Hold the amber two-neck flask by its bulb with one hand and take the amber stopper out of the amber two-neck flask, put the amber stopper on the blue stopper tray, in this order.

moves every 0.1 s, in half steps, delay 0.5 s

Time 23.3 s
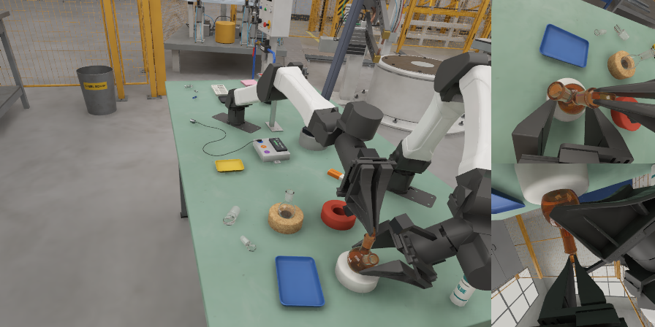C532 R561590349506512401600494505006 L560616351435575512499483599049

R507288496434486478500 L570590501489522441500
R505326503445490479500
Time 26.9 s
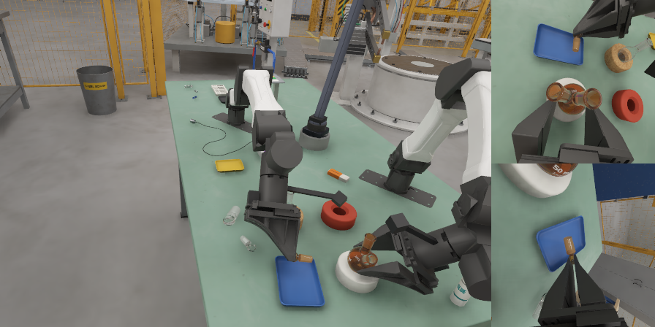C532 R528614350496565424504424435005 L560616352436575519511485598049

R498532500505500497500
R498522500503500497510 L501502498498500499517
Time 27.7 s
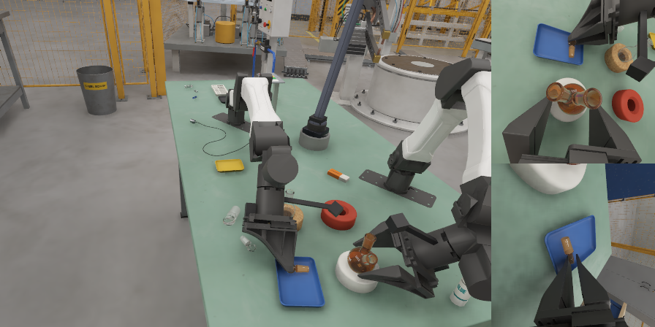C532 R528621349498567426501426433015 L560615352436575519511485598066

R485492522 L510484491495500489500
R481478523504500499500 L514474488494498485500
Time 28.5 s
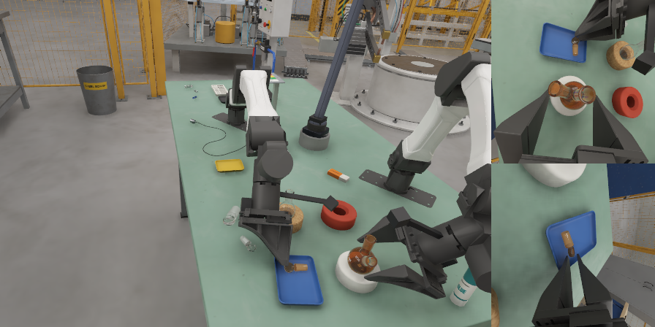C532 R524617353498569427501427431015 L562611349443581515509488599075

R496446507492500500535 L511448510490504501500
R497464505494500500500 L507466511
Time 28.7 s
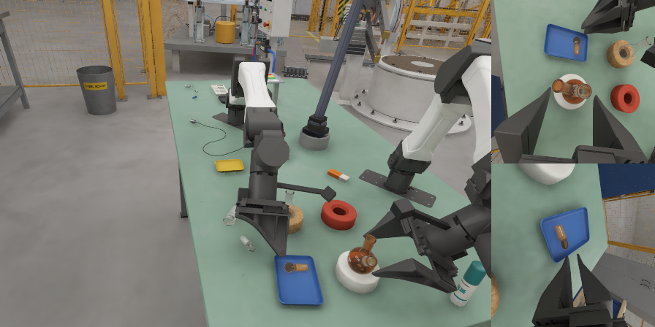C532 R523611353498566425500425434015 L564605347447584512509491599075

R497480503 L504480507496502499500
R499490502
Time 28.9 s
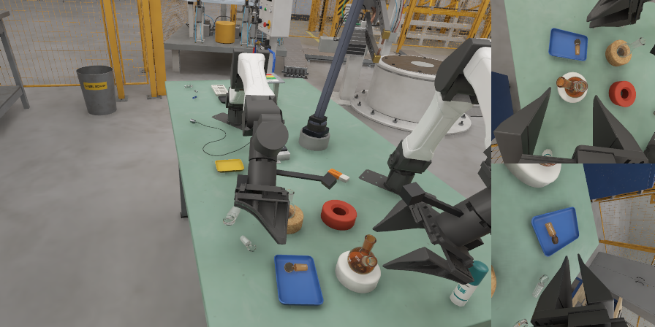C532 R522603354498563422500422437041 L566598346448585509510495599075

hold
L502498501
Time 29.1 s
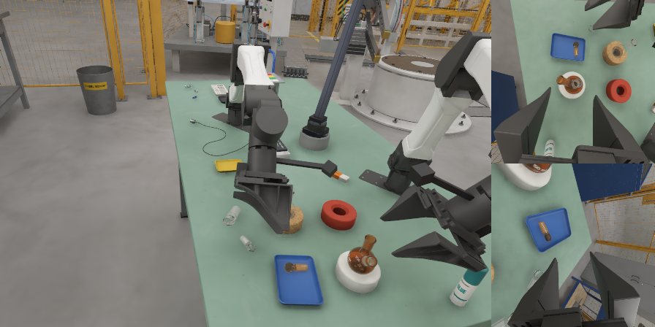C532 R522598355499561421500421439075 L567593347448585507511499599075

hold
hold
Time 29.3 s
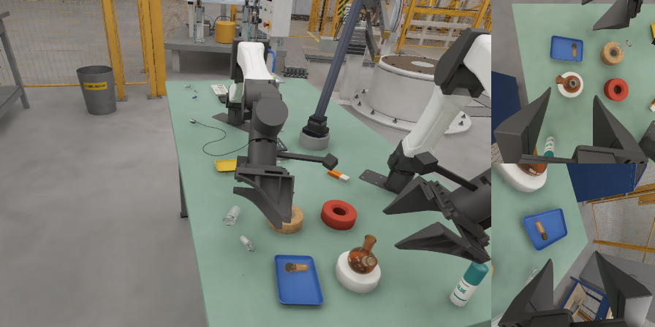C532 R522596355499560420500420440075 L567591348448585506512500599075

hold
hold
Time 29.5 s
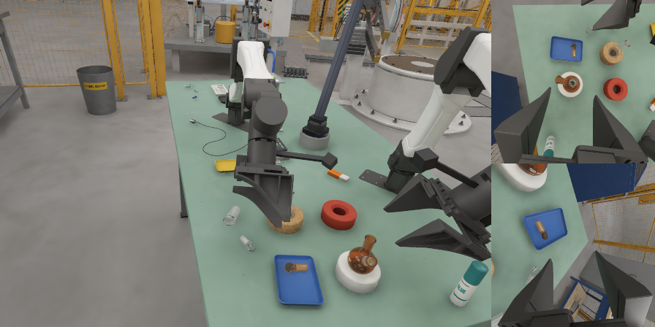C532 R522596356499560420500420440075 L567590348448585506512500599075

hold
hold
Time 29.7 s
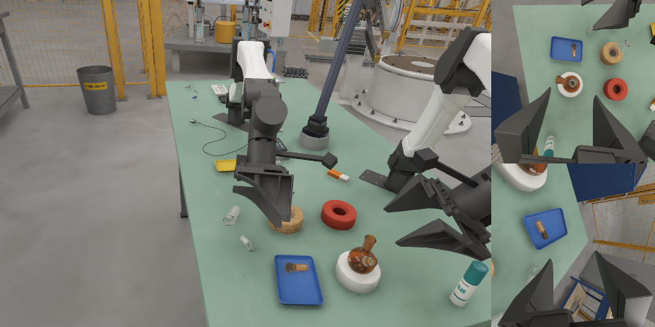C532 R522596356499560420500420440075 L567590348448585506512500599075

hold
hold
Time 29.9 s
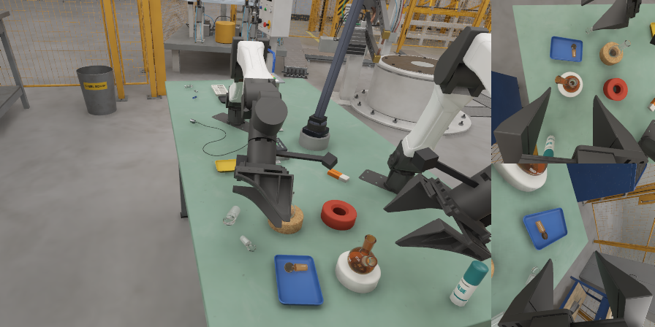C532 R522596356499560420500420440075 L567590348448585506512500599075

hold
hold
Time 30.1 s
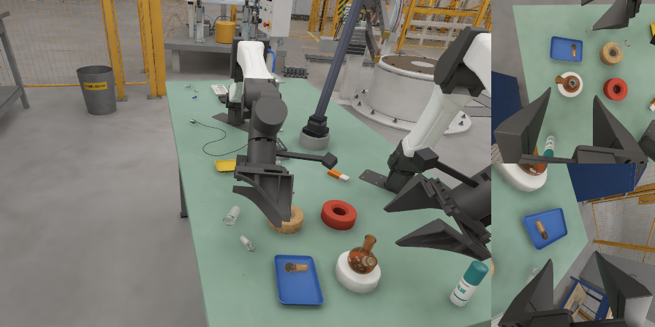C532 R522596356499560420500420440075 L567590348448585506512500599075

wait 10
L502500501
done
